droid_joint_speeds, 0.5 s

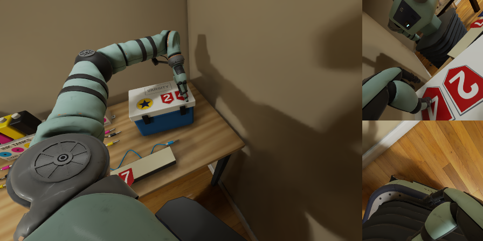R joints -13 6 3 35 87 -40 51, 57 -210 404, 35 82 -45, -28 -37 -89, 81, tips 13 -10 103, 18 89 104, 3 90 105. L joints 79 74 -71 72 -84 120 34, 478 330 982, -6 -9 -99, 52 85 -11, 17, tips 13 -35 103, 12 -91 103, 5 -38 54. Torso joints 228. Base. Head 36 44. Camera 131 49 1347, 48 42 -77, 58 -81 -8

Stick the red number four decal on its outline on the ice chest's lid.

[0.00, 0.00, 0.00, 0.00, 0.00, 0.00, 0.00, 0.00, 0.000, 0.000, 0.000, 0.000, 0.000, 0.000, 0.000, 0.000, 0.000, -0.05, 0.07, 0.08, 0.24, 0.08, -0.13, 0.22, 0.76, 0.000, 0.000, 0.000, 0.006, -0.001, -0.001, 0.000, 0.000, 0.000, 0.000, 0.000, 0.000, 0.000, 0.00, 0.00]
